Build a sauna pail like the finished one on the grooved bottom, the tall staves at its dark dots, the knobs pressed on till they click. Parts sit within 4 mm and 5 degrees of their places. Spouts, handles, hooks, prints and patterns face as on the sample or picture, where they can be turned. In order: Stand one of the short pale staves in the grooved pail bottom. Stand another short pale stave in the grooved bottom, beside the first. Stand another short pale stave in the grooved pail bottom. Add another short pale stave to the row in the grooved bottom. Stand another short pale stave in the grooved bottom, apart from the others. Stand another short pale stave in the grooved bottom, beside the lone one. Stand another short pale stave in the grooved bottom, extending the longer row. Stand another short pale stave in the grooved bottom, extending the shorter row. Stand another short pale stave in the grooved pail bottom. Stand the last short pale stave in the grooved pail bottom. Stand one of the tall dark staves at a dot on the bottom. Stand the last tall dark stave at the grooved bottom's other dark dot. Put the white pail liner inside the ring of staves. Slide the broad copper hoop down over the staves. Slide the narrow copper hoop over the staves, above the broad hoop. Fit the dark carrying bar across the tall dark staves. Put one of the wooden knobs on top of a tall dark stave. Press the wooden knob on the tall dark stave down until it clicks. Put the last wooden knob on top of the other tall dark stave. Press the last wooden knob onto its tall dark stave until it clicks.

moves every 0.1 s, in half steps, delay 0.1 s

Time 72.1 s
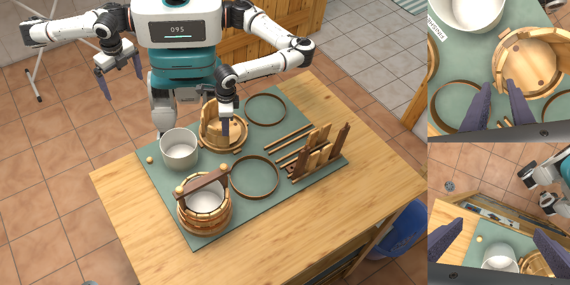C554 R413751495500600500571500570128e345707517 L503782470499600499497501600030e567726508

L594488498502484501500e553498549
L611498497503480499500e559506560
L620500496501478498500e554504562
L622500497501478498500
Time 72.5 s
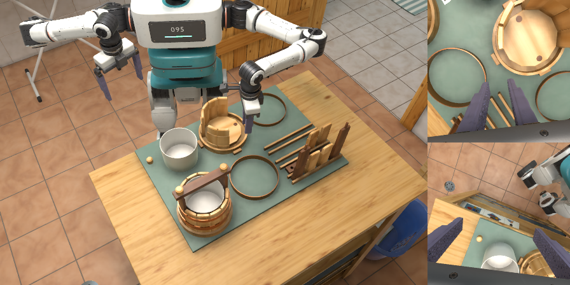C554 R413751495500600500571500570128e345707517 L525779470499600499484501599033e578724519

L622500497500478500500
L622502497500478500500
L622500497501478498500
L618500496501478498500
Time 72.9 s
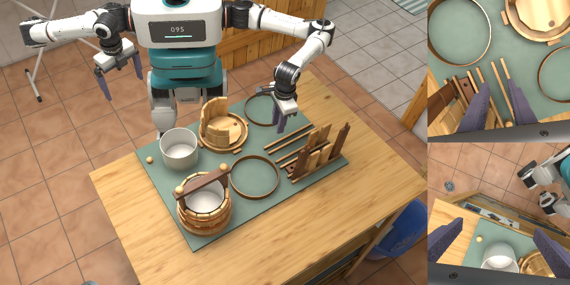C554 R413751495500600500571500570128e345707517 L552779469499600499467500595033e588726533

L616500497501478498500
L605500497501480498500
L585502499501484498500
L558506499501490498500
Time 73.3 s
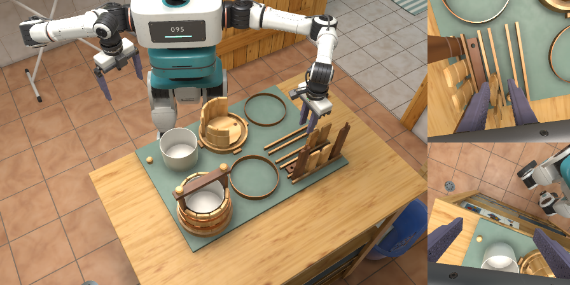C554 R413751495500600500571500570128e345707517 L577779469499600500453499588033e591727540

L530514498499494497500
L513514498
L503508499
hold
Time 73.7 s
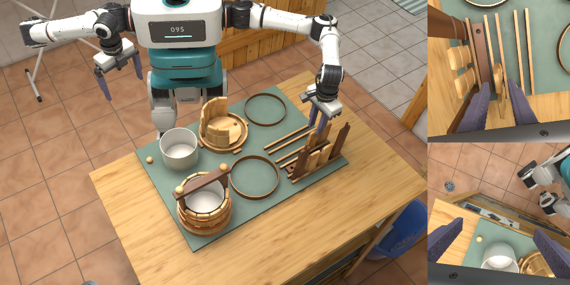C554 R413751495500600500571500570128e345707517 L583782469500600500449500586033e592728542

hold
hold
L500508500
L500518500
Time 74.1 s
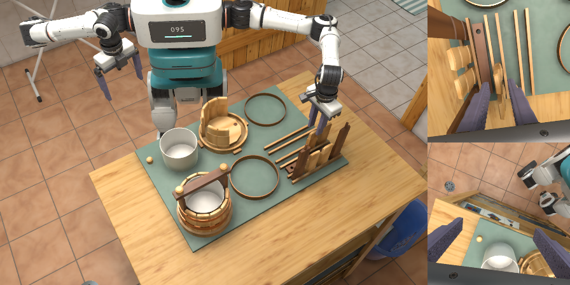C554 R413751495500600500571500570128e345707517 L583782469500600500449500586033e592728542

L500534500
L501548498
L500550500
L500544500
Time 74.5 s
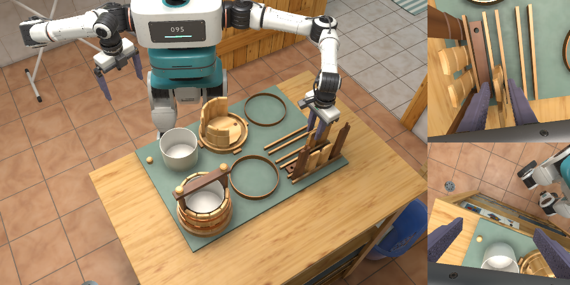C554 R413751495500600500571500570128e345707517 L583791469500600500449500586033e592730543

L500532500e502500501
L500522500
L500510500
hold
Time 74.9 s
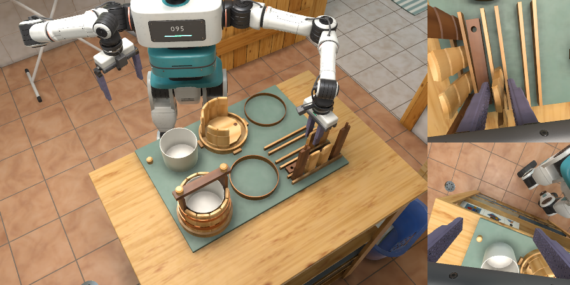C554 R413751495500600500571500570128e345707517 L583797469500600500449500586033e593731543

hold
L500498500500500500467
hold
hold
hold
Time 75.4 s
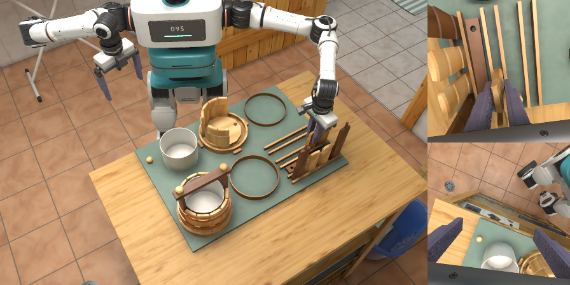C554 R413751495500600500571500570128e345707517 L583797469500600500449500586014e593731543

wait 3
L500494500
L500486500
L500474500
L500466500
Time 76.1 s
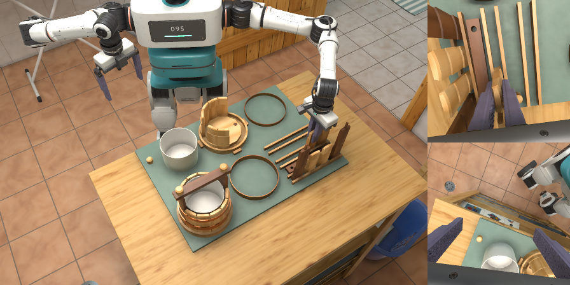C554 R413751495500600500571500570128e345707517 L583796469500600500449500586014e593731543

L500470500
L498480499
L500490500
hold
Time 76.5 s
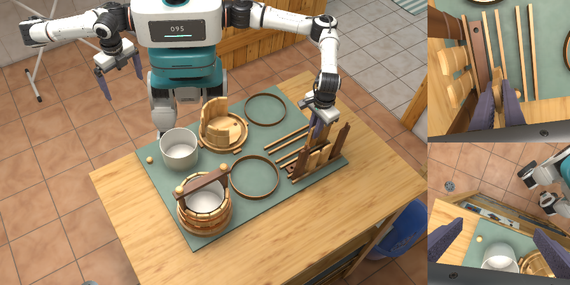C554 R413751495500600500571500570128e345707517 L583789469500600500449500586014e592729543

hold
hold
L497490501500502500500
L492480504500504500500
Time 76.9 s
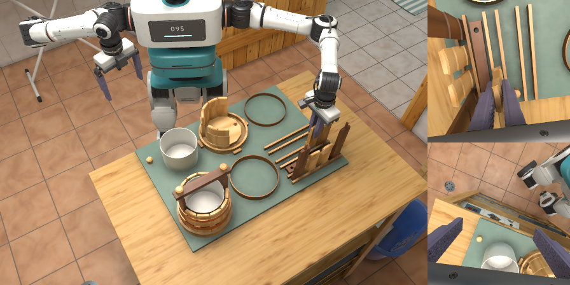C554 R413751495500600500571500570128e345707517 L583789469500600500450500586014e592729543

L476480513500510500500
L458488523500516500500
L435494534502526501500
L417498542502536501500
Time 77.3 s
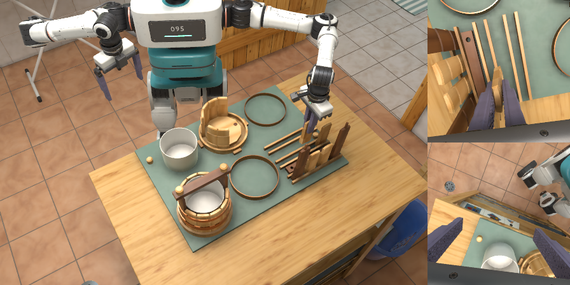C554 R413751495500600500571500570128e345707517 L576785472501600500458501591014e593729544

L405500551502540501500
L397500556501542503500
L394500558501544503500
L395500556501546503500e493494485
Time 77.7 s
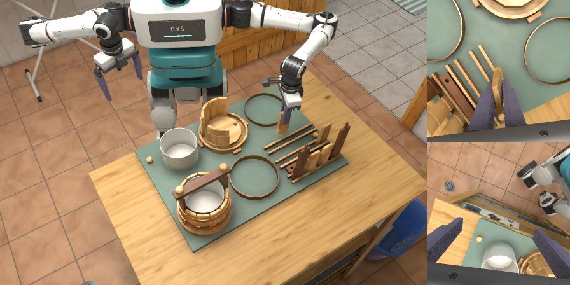C554 R413751495500600500571500570128e345707517 L554785484501600499489501599014e594729547

L393502555504544501500e489488471
L393500555502544501500
L395500556502544501500
L401500552501542503500
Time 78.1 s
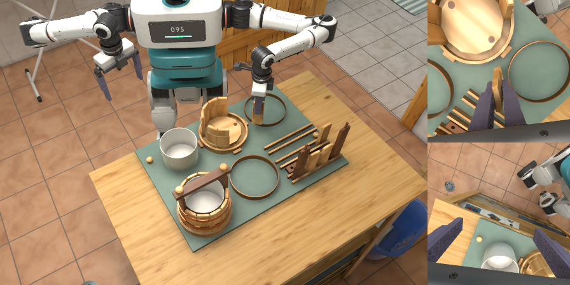C554 R413751495500600500571500570128e345707517 L531785496501600500524500597014e592728541

L416500544503536503500
L434500536502528501500
L456506522502518501500
L472512513501510503500
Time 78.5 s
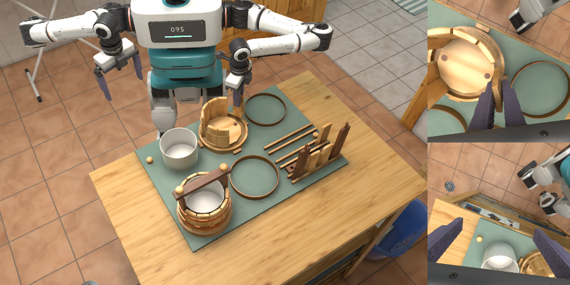C554 R413751495500600500571500570128e345707517 L514785505501600500547499588014e585726528

L482520508
L487526508
L492528506
L496526501
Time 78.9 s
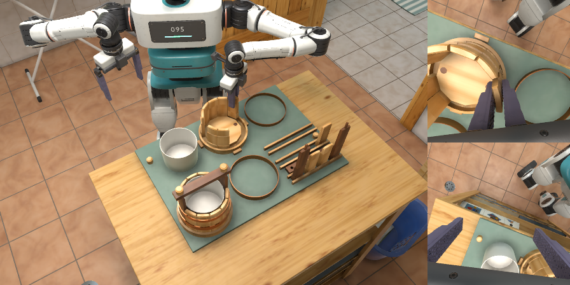C554 R413751495500600500571500570128e345707517 L510790507500600501549499587014e583728525

L500524500
L501520498
L501512498
hold
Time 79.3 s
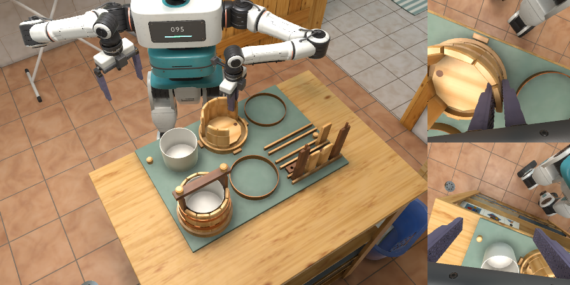C554 R413751495500600500571500570128e345707517 L510795507500600501549499587014e583731524

hold
L500504500500500500516
hold
hold
hold
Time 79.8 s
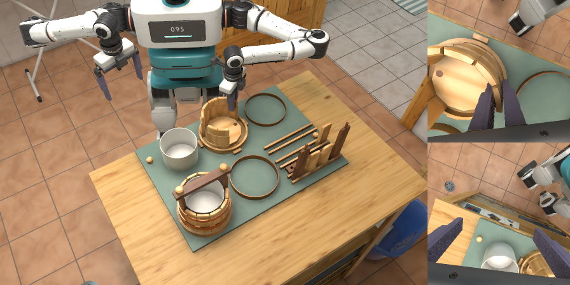C554 R413751495500600500571500570128e345707517 L510795507501600501549499587014e582731524

hold
hold
L500496500
L501484498
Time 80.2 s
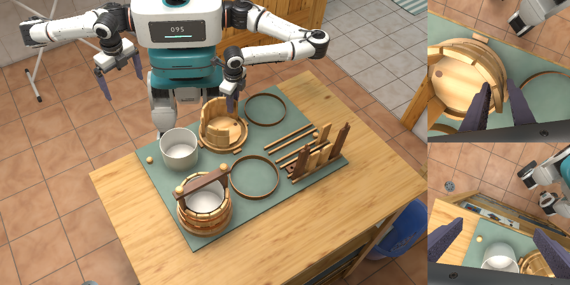C554 R413751495500600500571500570128e345707517 L510796507500600501549499587030e583731524

L501470498e498480499
L503444499500496500500e499466502
L505422498500492500500
L514424497500480500500
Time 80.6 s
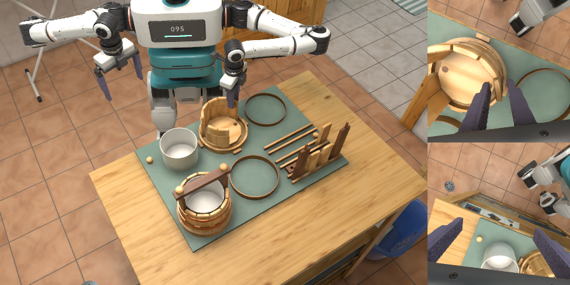C554 R413751495500600500571500570128e345707517 L510788507500600501548499588030e583727524

L526438492500464500503
L541464485500444500500
L552486480501428498500
L559496477501416498500
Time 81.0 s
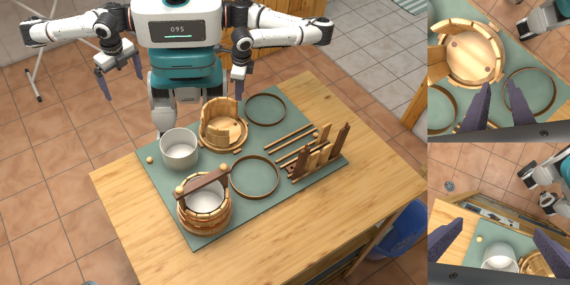C554 R413751495500600500571500570128e345707517 L517775504500600501515500599030e585722529

L566500475500408500500
L568502476500404500500
L566500477500404500500e518504545
L566500475499406497500e517502542
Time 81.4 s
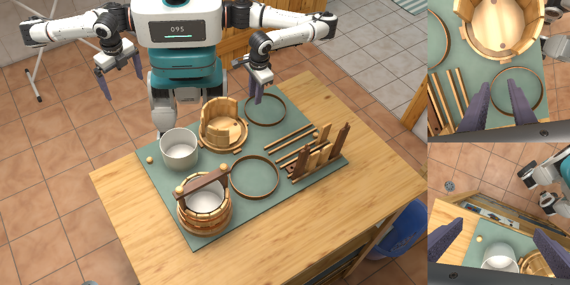C554 R413751495500600500571500570128e345707517 L532774499499600501447498585033e591724540

L566500475499406497500e511504534
L566500475501406498500
L568500476499406497500
L568500476498404499500
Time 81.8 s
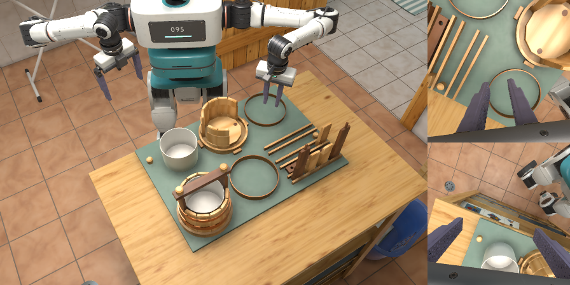C554 R413751495500600500571500570128e345707517 L547774494499600501404499527033e594725548

L566500475498404499500
L566500475501406498500
L566500475501406498500
L566500475501406498500
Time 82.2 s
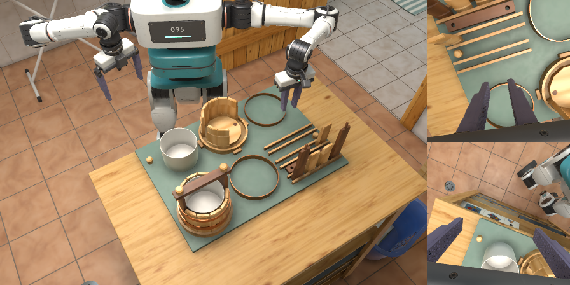C554 R413751495500600500571500570128e345707517 L562774488499600500411500455033e595727552

L568500476499406497500
L566500475498404499500
L566500475498404499500e498494499
L566500475501406498500e497490490
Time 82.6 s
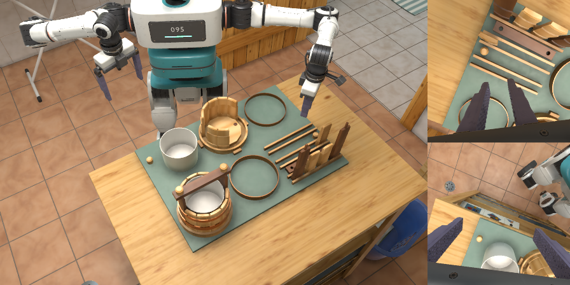C554 R413751495500600500571500570128e345707517 L575774483499600500456500410033e595727553

L564498474501410498500
L557500478501420498500
L548504483499430497500
L536516488499448497500
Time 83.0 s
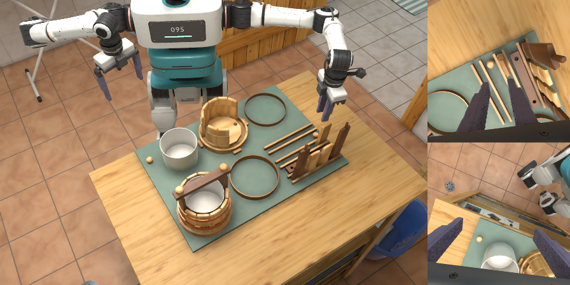C554 R413751495500600500571500570128e345707517 L589774478499600501523501403033e595726550

L524528492500466500500
L513534494500482500500
L505530498
L500516500
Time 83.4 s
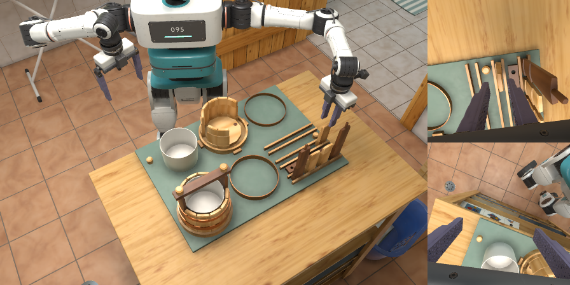C554 R413751495500600500571500570128e345707517 L595781476500600501551501414033e594727549

L500504500498500499500
hold
L500500500500500500500
L500502500
L498508499
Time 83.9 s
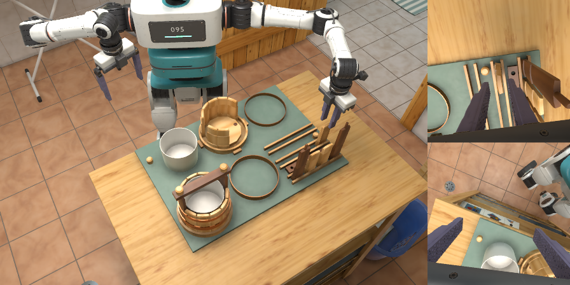C554 R413751495500600500571500570128e345707517 L595782476500600500551500414033e595727550

L498518499
L500534500
L500548500
L500550500
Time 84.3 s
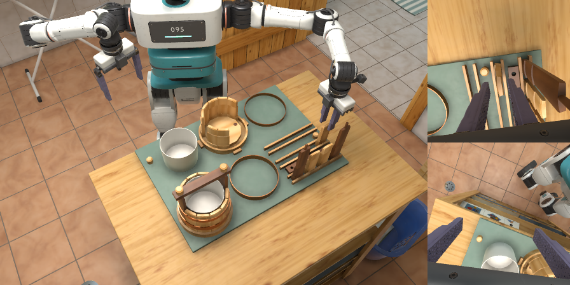C554 R413751495500600500571500570128e345707517 L595786476500600500551500414033e595728550

L500544500
L500534500
L500522500
L500510500
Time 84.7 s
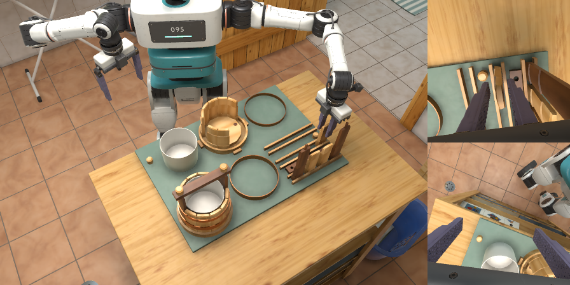C554 R413751495500600500571500570128e345707517 L595796476500600500551500414033e595730551

hold
hold
L500500500500500500467
hold
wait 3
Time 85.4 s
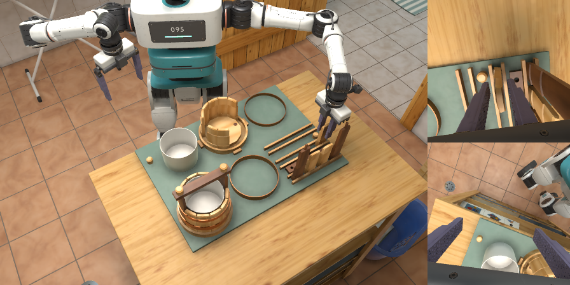C554 R413751495500600500571500570128e345707517 L595797476500600500551500414033e595730551

hold
L500498500
L500492500
L500484500
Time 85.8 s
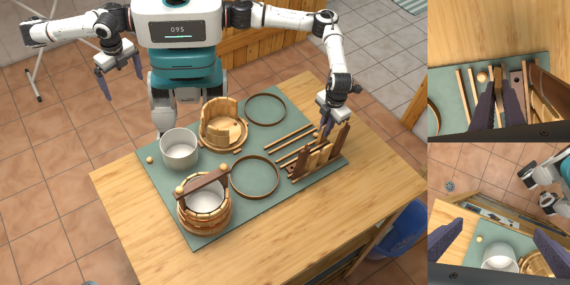C554 R413751495500600500571500570128e345707517 L595797476500600500551500414014e595730551

L500474500
L500466500
L500470500
L500480500
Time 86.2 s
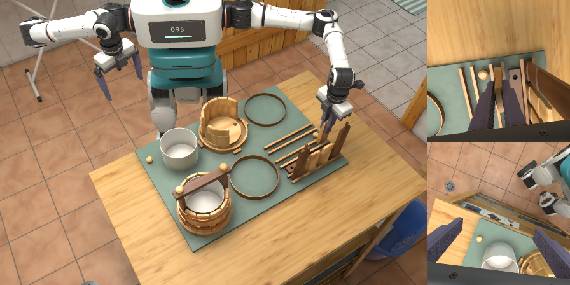C554 R413751495500600500571500570128e345707517 L595791476500600500551500414014e595730551

hold
L500498500
hold
hold
L498488499500502500500
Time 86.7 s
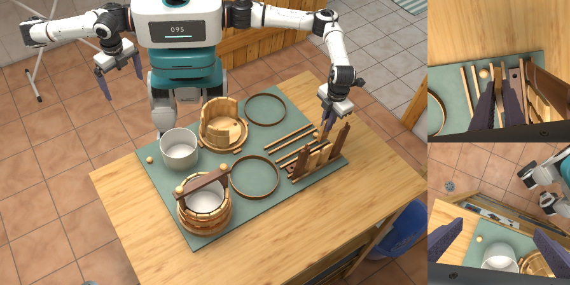C554 R413751495500600500571500570128e345707517 L595789476500600500551500414014e595729551

L496478501500506500500
L483480500500516500500
L470488500500530500500
L458494500500546500500
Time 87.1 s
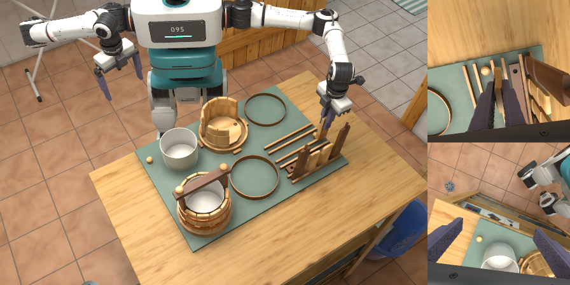C554 R413751495500600500571500570128e345707517 L593786476500600500545500411014e595729551

L443498499502562501500e496494492
L429500498502576501500e496492488
L420500497500586500500e495494483
L415500499500590500500
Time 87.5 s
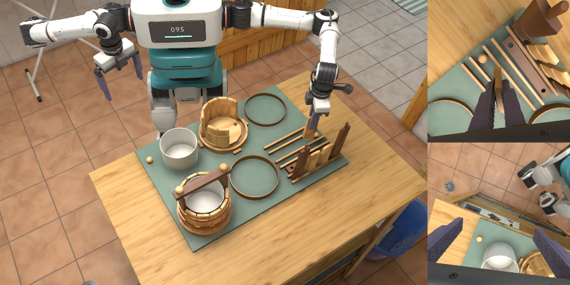C554 R413751495500600500571500570128e345707517 L579785476501600500492500400014e594728549

L413500499501592503500
L413500499501594503500
L413500499500594500500
L413500499500594500500
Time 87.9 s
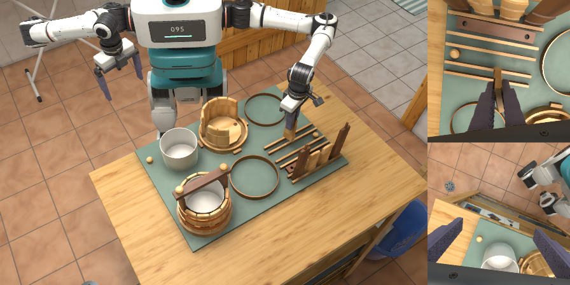C554 R413751495500600500571500570128e345707517 L560785475501600500428501431014e592727543

L413500499502594501500e479490457
L413500499501594503500e479488458
L416498497499594502500
L414500497499594502500
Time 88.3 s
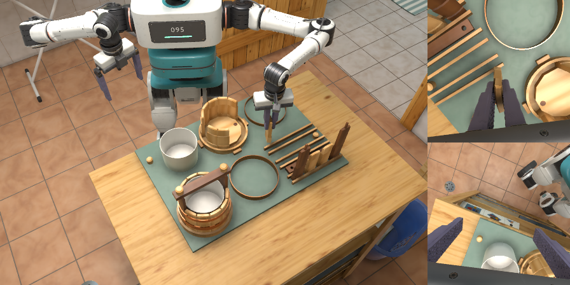C554 R413751495500600500571500570128e345707517 L540785475501600500400501497014e588726533

L413500499500592500500
L420500499500588500500
L429500498499580502500
L439500499499566502500
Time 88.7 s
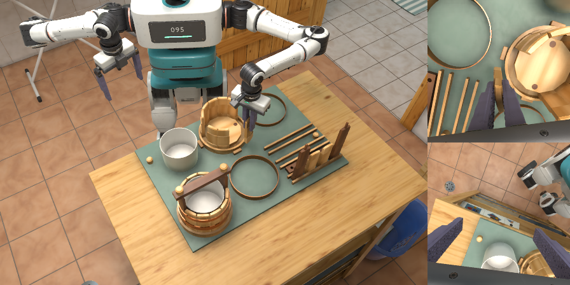C554 R413751495500600500571500570128e345707517 L522785474501600500421501562014e581725522

L451500500500552500500e474492472
L468504499500534500500
L482510498500520500500
L487520495
